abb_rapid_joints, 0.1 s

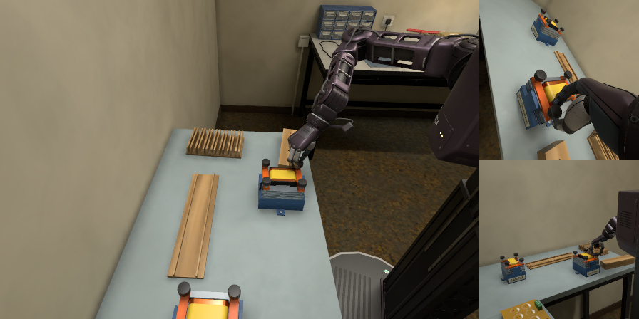R joints 84 35 -108 121 45 -47 52, 418 15 119, 0 0 -100, 61 79 0, 21, tips 3 24 103, 21 56 105, 10 60 105, -8 34 49, -18 34 44. Torso joints 748. Base. Camera 382 652 662, 25 -71 -66, -94 -34 1
MoveAbsJ [84.4,35.1,-108.2,121.3,45.0,-47.1,51.9], vmax, fine, tool0;
g_MoveTo 21.4;
Set_thumb [3.5,23.6,103.0];
Set_index [20.9,55.5,105.2];
Set_middle [10.2,59.6,105.4];
Set_ring [-8.1,33.9,48.6];
Set_little [-18.4,33.6,43.9];
Set_torso [748.3];
Set_base [0.0,0.0,0.0];

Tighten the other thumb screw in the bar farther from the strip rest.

MoveAbsJ [86.8,35.4,-107.3,122.6,48.0,-48.2,51.4], vmax, fine, tool0;
g_MoveTo 38.2;
Set_thumb [8.5,13.5,104.0];
Set_index [20.9,64.6,105.0];
Set_middle [8.8,65.7,105.4];
Set_ring [-8.1,33.9,50.6];
Set_little [-17.9,32.6,45.4];
